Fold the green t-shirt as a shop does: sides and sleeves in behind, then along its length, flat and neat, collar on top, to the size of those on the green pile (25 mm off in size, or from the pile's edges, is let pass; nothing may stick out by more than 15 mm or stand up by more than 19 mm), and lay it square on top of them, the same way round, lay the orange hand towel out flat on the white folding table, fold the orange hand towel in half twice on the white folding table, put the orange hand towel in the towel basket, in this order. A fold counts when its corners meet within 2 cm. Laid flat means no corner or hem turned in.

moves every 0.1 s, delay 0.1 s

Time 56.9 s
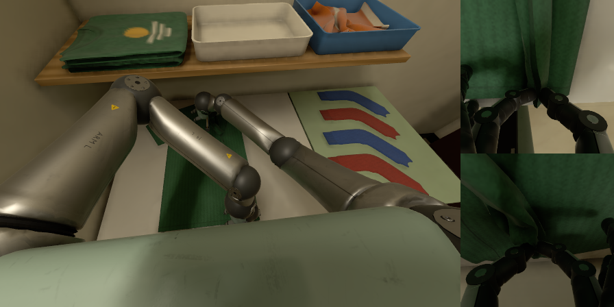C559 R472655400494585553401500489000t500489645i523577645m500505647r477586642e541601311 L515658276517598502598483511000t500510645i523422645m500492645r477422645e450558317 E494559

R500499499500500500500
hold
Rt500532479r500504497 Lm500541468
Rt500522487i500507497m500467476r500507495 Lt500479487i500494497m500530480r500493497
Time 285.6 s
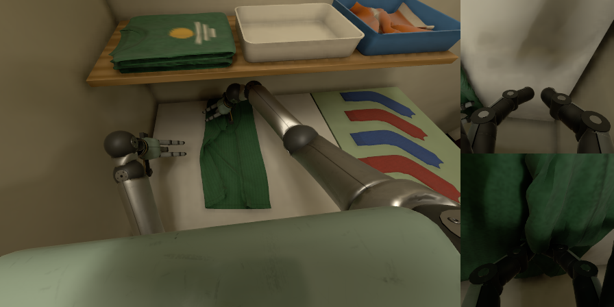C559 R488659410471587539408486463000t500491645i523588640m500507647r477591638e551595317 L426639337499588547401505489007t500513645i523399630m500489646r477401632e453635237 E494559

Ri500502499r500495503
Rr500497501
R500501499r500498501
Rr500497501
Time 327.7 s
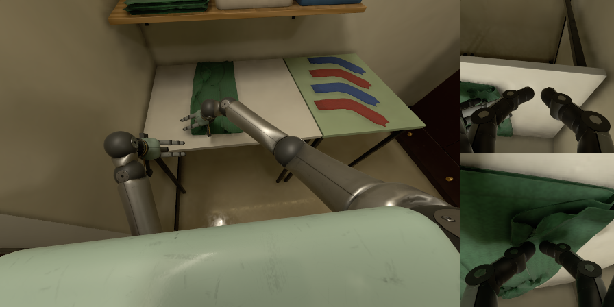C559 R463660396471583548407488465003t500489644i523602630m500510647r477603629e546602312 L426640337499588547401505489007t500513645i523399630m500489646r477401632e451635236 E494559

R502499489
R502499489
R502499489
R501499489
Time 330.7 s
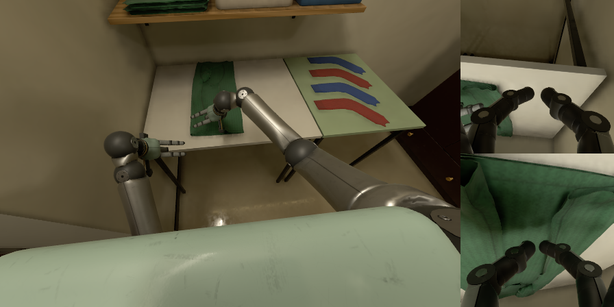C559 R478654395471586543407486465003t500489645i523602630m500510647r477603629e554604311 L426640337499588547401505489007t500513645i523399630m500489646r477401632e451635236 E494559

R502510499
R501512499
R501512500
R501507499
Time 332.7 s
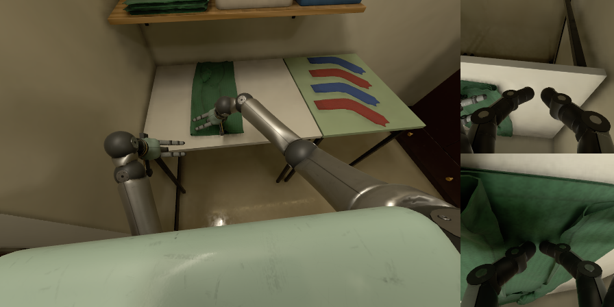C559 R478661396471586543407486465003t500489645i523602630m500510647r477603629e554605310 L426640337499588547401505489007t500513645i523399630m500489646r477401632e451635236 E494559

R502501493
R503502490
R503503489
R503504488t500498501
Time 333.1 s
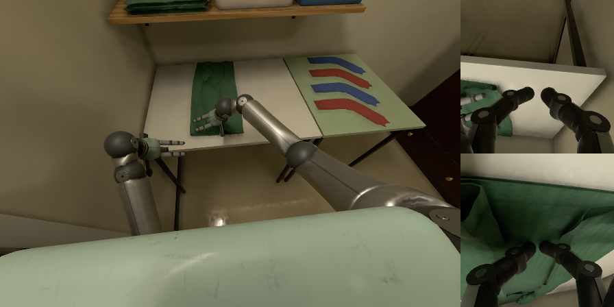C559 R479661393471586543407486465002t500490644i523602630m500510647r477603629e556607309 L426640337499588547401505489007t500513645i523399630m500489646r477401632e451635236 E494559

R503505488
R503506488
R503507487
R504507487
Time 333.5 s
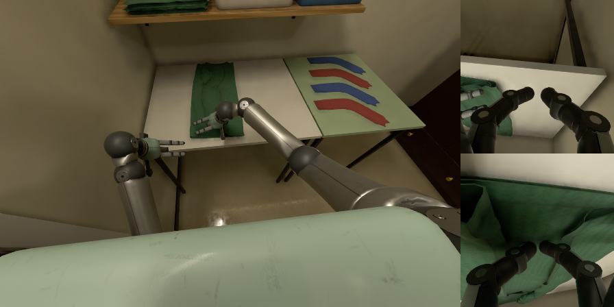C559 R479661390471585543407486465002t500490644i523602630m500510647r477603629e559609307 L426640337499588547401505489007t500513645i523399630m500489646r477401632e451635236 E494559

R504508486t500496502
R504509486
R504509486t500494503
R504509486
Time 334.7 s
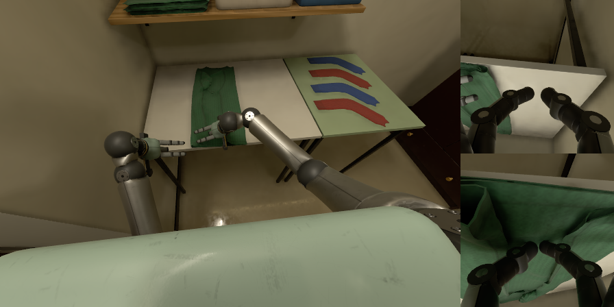C559 R482661376471585544407486465000t500492643i523602630m500510647r477603629e566616299 L426640338499588547401505489007t500513645i523399630m500489646r477401632e451635237 E494559

R503512491t500488505
Rt500488505
R503513494
Rt500488504
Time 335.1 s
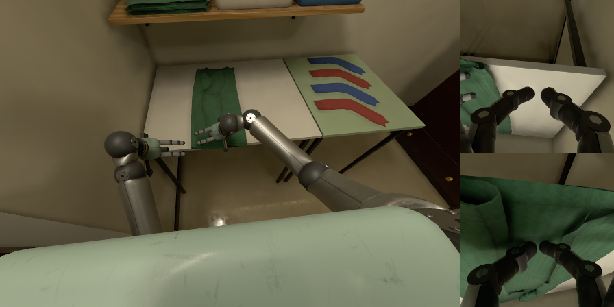C559 R483661375471585544407486465001t500491644i523602630m500510647r477603629e566616299 L426640338499588547401505489007t500513645i523399630m500489646r477401632e451635237 E494559

Rt500487504
hold
R500500500500500500500
R501503498499500500500
R503509496498500500500t500489504
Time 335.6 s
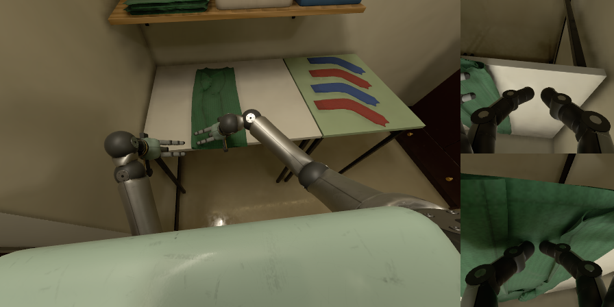C559 R482660375471585545407486465007t500485646i523602630m500510647r477603629e566616298 L426640338499588547401505489007t500513645i523399630m500489646r477401632e451635237 E494559

R504512494497500499500t500492503
R504512495t500493502
Rt500493502
Rt500494502
hold
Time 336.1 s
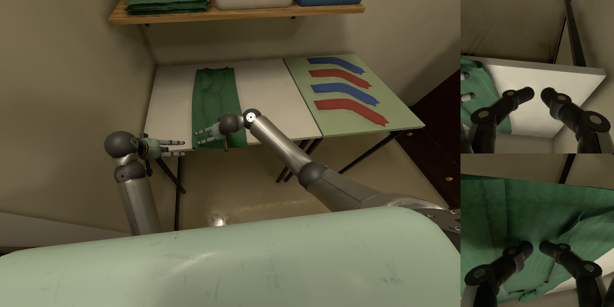C559 R483661375471585544407486465006t500486645i523602630m500510647r477603629e566616299 L426640338499588547401505489007t500513645i523399630m500489646r477401632e451635237 E494559

R503511493t500494503
R503511489
R503511486t500494503
R503511485t500494502
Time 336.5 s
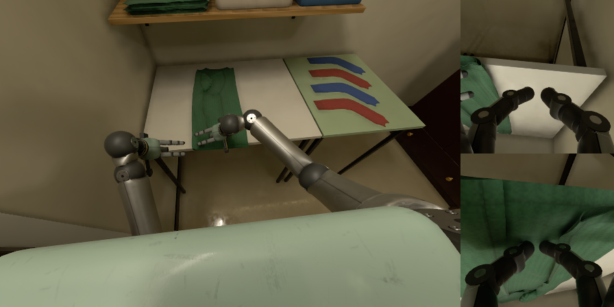C559 R483661372471585544407486465005t500487645i523602630m500510647r477603629e567617297 L426640338499588547401505489007t500513645i523399630m500489646r477401632e451635237 E494559

R503511485t500495502
R503511485
R502511486
R502510486t500495502
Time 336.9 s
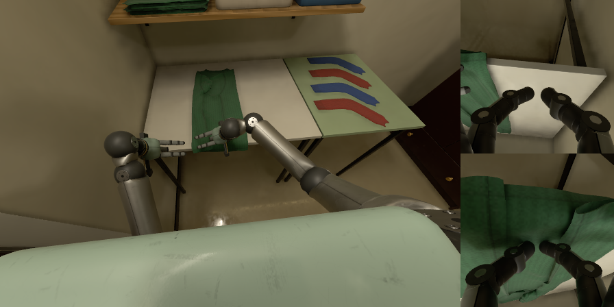C559 R484661368471585544407486465004t500488645i523602630m500510647r477603629e568619295 L426640338499588547401505489007t500513645i523399630m500489646r477401632e451635237 E494559

R502510489
hold
R501510495
Rt500495503
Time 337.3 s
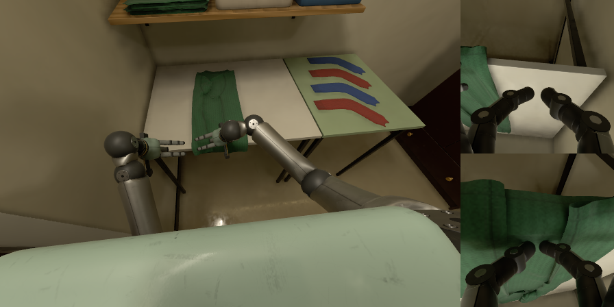C559 R484661366471585544407486465003t500489645i523602630m500510647r477603629e568620294 L426640338499588547401505489007t500513645i523399630m500489646r477401632e451635237 E494559

hold
hold
hold
R501504496
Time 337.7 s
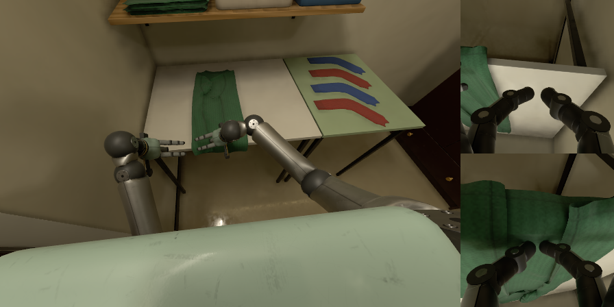C559 R484661366471585544407486465003t500489645i523602630m500510647r477603629e568620294 L426640338499588547401505489007t500513645i523399630m500489646r477401632e451635237 E494559

R501496496
R500486497t500495502
R500477498
R500472497t500502499
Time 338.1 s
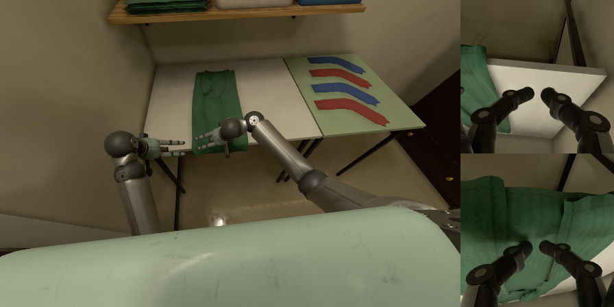C559 R484657365471586542407486465007t500485647i523602630m500510647r477603629e566620293 L426640337499588547401505489007t500513645i523399630m500489646r477401632e451635236 E494559

R500474496t500504498
R500483497
hold
hold
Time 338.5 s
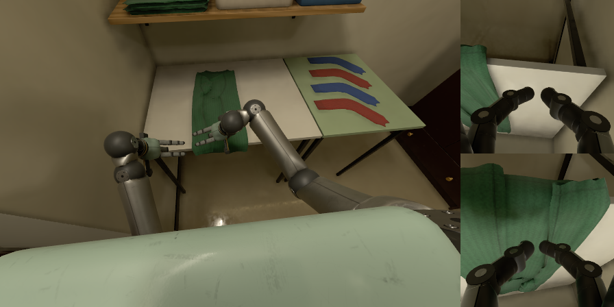C559 R484648364471586542407486465004t500488646i523602630m500510647r477603629e558620294 L426640337499588547401505489007t500513645i523399630m500489646r477401632e451635236 E494559

hold
hold
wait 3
R507497496501502504500t500499500m500501500
R514495493501505507500t500495500m500505500
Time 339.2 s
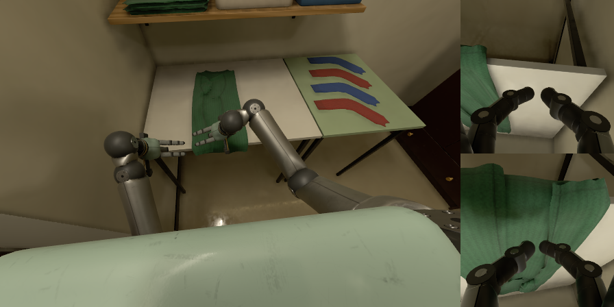C559 R484649364471586542407486465004t500488645i523602630m500510647r477603629e558620294 L426640337499588547401505489007t500513645i523399630m500489646r477401632e451635236 E494559

R517494492501506508500t500492500m500508500
R516494492501506509500t500489500m500511500
R515495492500506509500t500488500m500512500
R516496492500507509500t500487500m500512500
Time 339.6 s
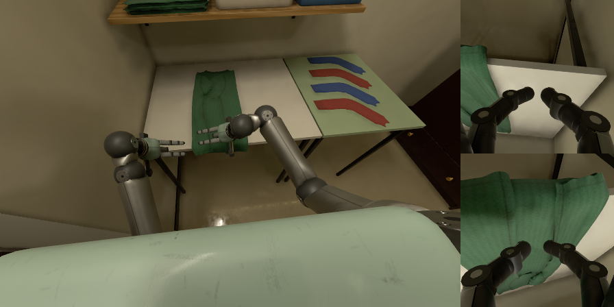C559 R490647361465582546407475473016t500482645i523602630m500516647r477603629e566624287 L426640337499588547401505489007t500513645i523399630m500489646r477401632e451635236 E494559

R516497492501507510500t500487500m500512500
R516497491501507510500t500487500m500512500
R516497491501507510500
R515497492501508511500
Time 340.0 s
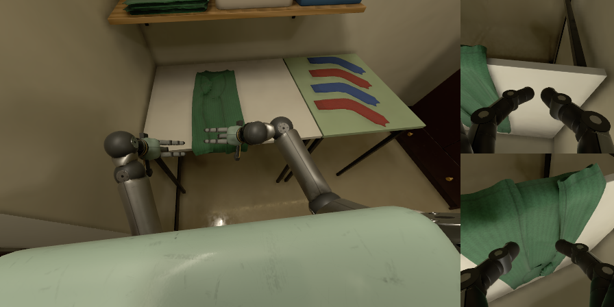C559 R497645358459576550409462482044t500468645i523602630m500530647r477603629e575627277 L426640337499588547401505489007t500513645i523399630m500489646r477401632e451635236 E494559

R514498491501508511500e517506465
R514498490501508511500e515506462
R513499490501508512500
R511500490501509512500
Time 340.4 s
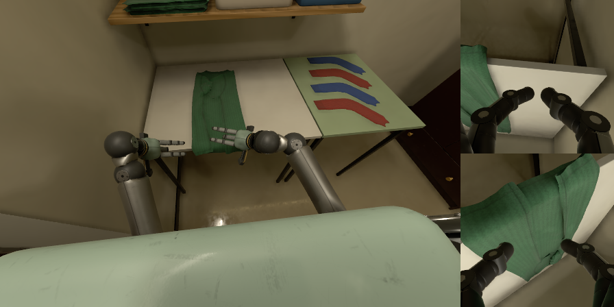C559 R504644354452567557416446494054t500463645i523602630m500535647r477603629e584630258 L426640338499588547401505489007t500513645i523399630m500489646r477401632e451635237 E494559

R510500490502509512500
R508500489502509512500
R507501489501509512500
R505502490501509513500
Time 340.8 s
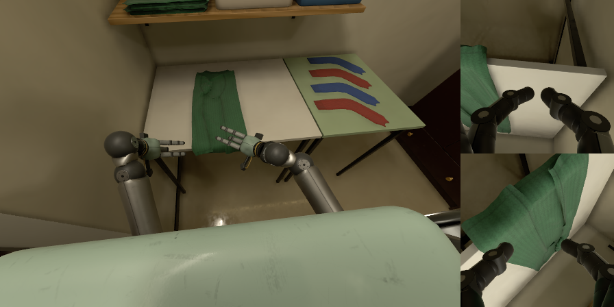C559 R508644350449557564427432503054t500463645i523602630m500535647r477603629e586631242 L426640338499588547401505489007t500513645i523399630m500489646r477401632e451635237 E494559

R505504490501510513500
R505505490501510512500
R505506490502509512500
R504507490502509512500
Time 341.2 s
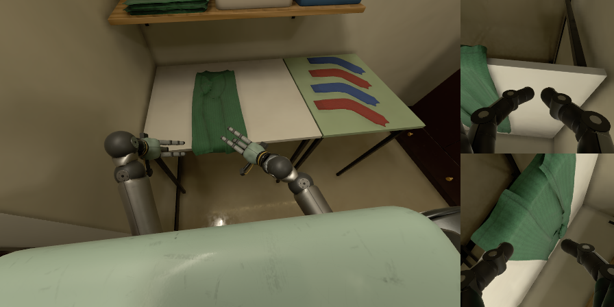C559 R510646347449549571440420511054t500463645i523602630m500535647r477603629e584631230 L426640338499588547401505489007t500513645i523399630m500489646r477401632e451635237 E494559

R504509490501509512500
R503509491501508511500
R503509491501508511500
R503510491501508511500
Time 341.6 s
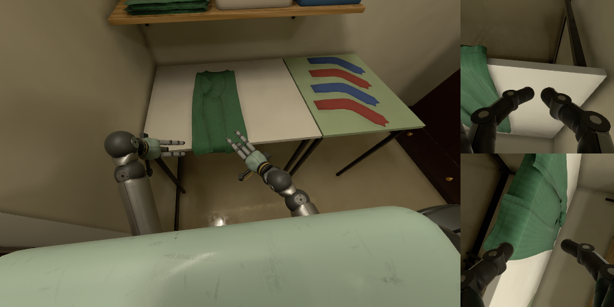C559 R512649343451537579459410517054t500463645i523602630m500535647r477603629e577628214 L426640338499588547401505489007t500513645i523399630m500489646r477401632e451635237 E494559

R502510492501508510500
R501510493501508509500
R501510493501507509500
R501510492501507509500
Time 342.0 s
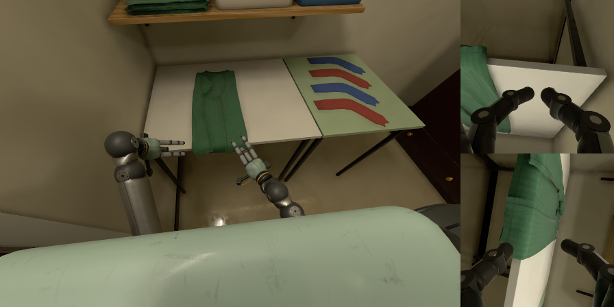C559 R513653341455530584474406520054t500463645i523602630m500535647r477603629e572627209 L426640338499588547401505489007t500513645i523399630m500489646r477401632e451635237 E494559

R501510493501506509500
R501511493500506509500
R500511494500506509500
R500510494501506508500
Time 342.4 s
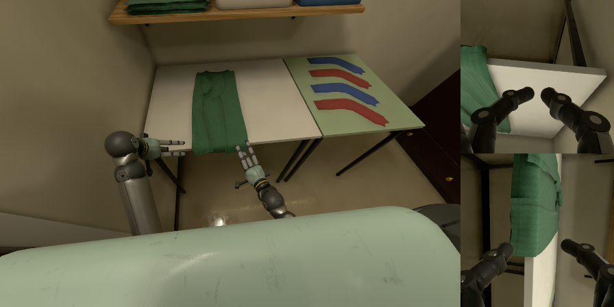C559 R514658338459524588489403521054t500463645i523602630m500535647r477603629e567625204 L426640338499588547401505489007t500513645i523399630m500489646r477401632e451635237 E494559

R500505496501504505500
R500502498
hold
hold
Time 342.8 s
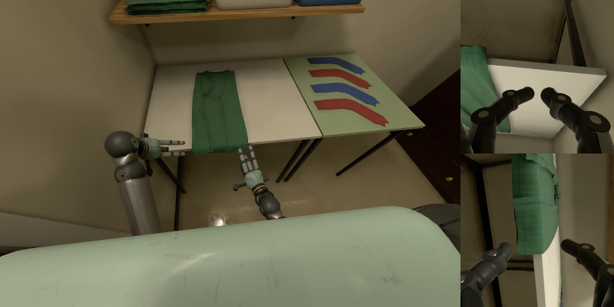C559 R514661337463520591498402520054t500463645i523602630m500535647r477603629e563625202 L426640338499588547401505489007t500513645i523399630m500489646r477401632e451635237 E494559

hold
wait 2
R499499499
hold
hold
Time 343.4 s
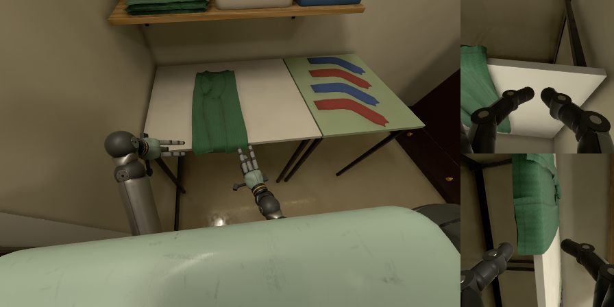C559 R513661337463520591498402520054t500463645i523602630m500535647r477603629e563625202 L426640338499588547401505489007t500513645i523399630m500489646r477401632e451635237 E494559

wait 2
L501501501501498500500
L501503503503496499500
L502505505505494498500
L504507507507491496500
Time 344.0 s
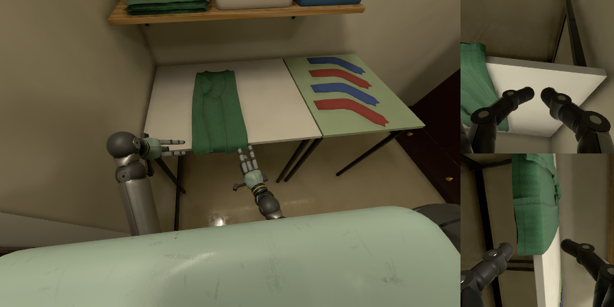C559 R513661337463520591498402520054t500463645i523602630m500535647r477603629e563625202 L426641339498587550401506485007t500513645i523399630m500489646r477401632e450635235 E494559

L505509509509489495500
L507510509511488493500
L510511509513486491500
L514512508514485489500e492499472
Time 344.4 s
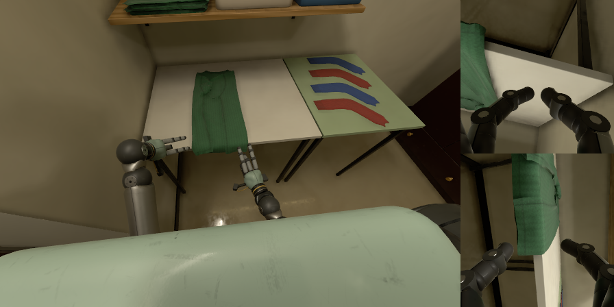C559 R513661337463520591498402520054t500463645i523602630m500535647r477603629e563625202 L428644343496581559405516472007t500513645i523399630m500489646r477401632e448635229 E494559

L515513505515486487500e489498469
L519513502516486484500e492496467
L522512499517487481500e493494467
L525511495517488479500e491493467
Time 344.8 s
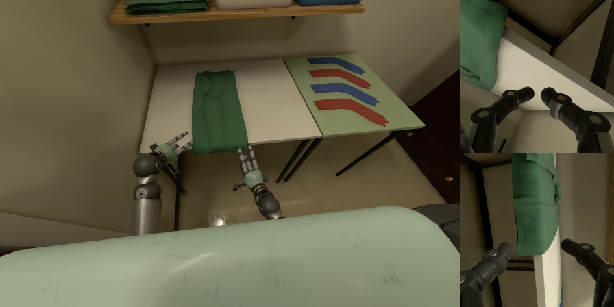C559 R513661337463520591498402520054t500463645i523602630m500535647r477603629e563625202 L436650347496565576421545458007t500513645i523399630m500489646r477401632e444634213 E494559

L527510490516489477500e489492466
L527509486515491476500e489490468
L527507483514493475500e489489469
L527505480513495475500e489488471
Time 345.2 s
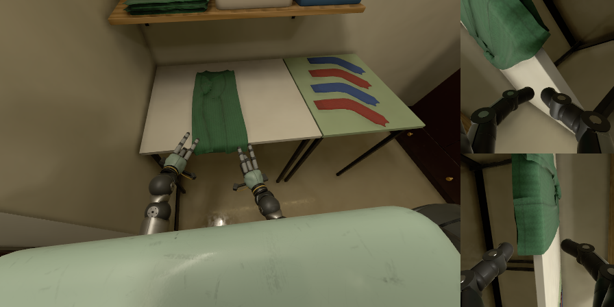C559 R513660337463520591498402520054t500463645i523602630m500535647r477603629e563625202 L445654344501549587445573460007t500513645i523399630m500489646r477401632e440631203 E494559

L525504478511496476500e490488475
L523502477509497477500e491489477
L520500478508498480500e492490481
L517500480506499483500e493491484
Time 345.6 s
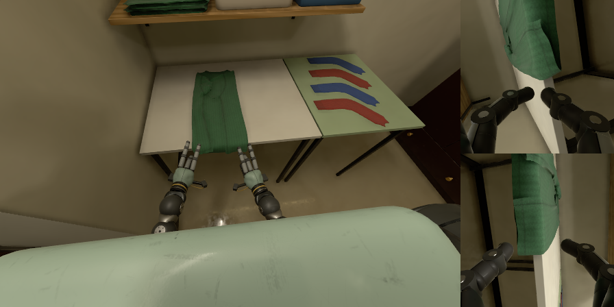C559 R513661337463520591498402520054t500463645i523602630m500535647r477603629e563625202 L456655335509531595479593471007t500513645i523399630m500489646r477401632e437626191 E494559

L513499483505499486500e494492488
L509499488504500489500e495494492
L507499492502500493500e497497495
Le499499498
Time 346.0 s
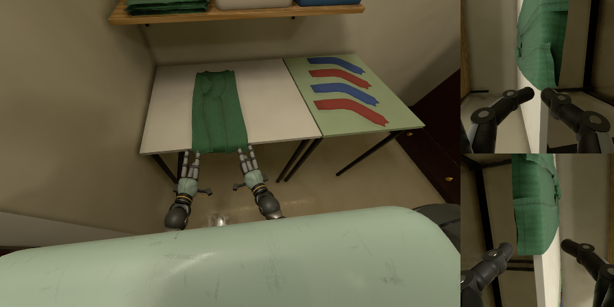C559 R513661337463520591498402520054t500463645i523602630m500535647r477603629e563625202 L463655327514521597501598479007t500513645i523399630m500489646r477401632e434623185 E494559

hold
L500500500
hold
hold
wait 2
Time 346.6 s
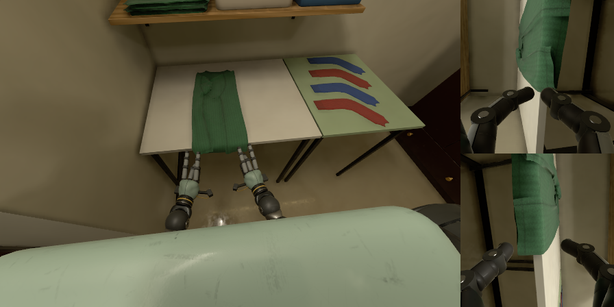C559 R513661337463520591498402520054t500463645i523602630m500535647r477603629e563625202 L463655327514520597502598479007t500513645i523399630m500489646r477401632e434622185 E494559

L499500500
hold
L500500500
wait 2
R500501500 L500501500
R500506500e497506499 L500506500e500506500
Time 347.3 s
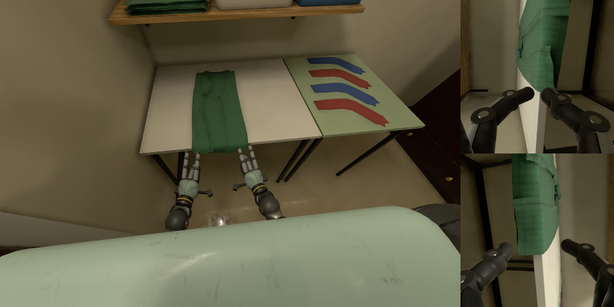C559 R513661337463520591498402520054t500463645i523602630m500535647r477603629e563625202 L463655327514520597502598479007t500513645i523399630m500489646r477401632e434622185 E494559

R500513500e497514499 L500513500e500515500
R500520500e499520500 L500520500e500520500
R501525500e501522501 L500525500e500522501
R501525500e501521501 L500525500e500521501
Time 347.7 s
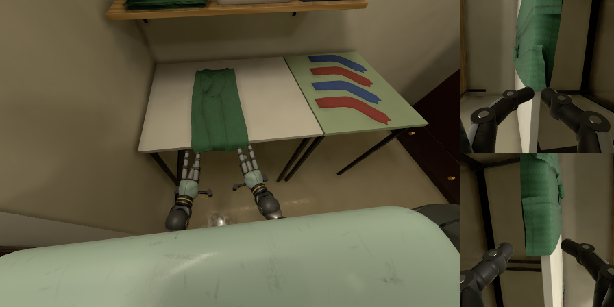C559 R513661337463520591498402520054t500463645i523602630m500535647r477603629e562626203 L463656327514520597502598479007t500513645i523399630m500489646r477401632e434624186 E494559

R500522500e500521500 L500522500e500520500
R500519500e500520500 L500519500e500520500
R500518500e500520499 L500518499e500520499
R500514499e500520498 L500514499e500519498
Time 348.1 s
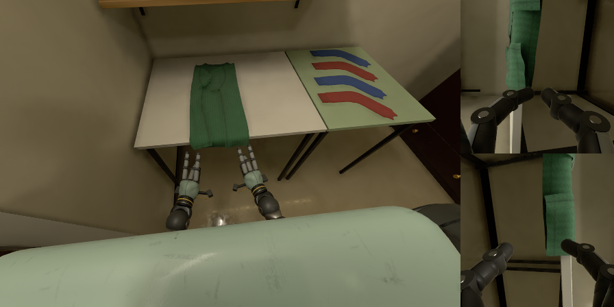C559 R513662337463520591498402520054t500463645i523602630m500535647r477603629e562625203 L463657327514520597502598479007t500513645i523399630m500489646r477401632e434623186 E494559

R500508499e500514498 L500508500e500514498
hold
hold
hold
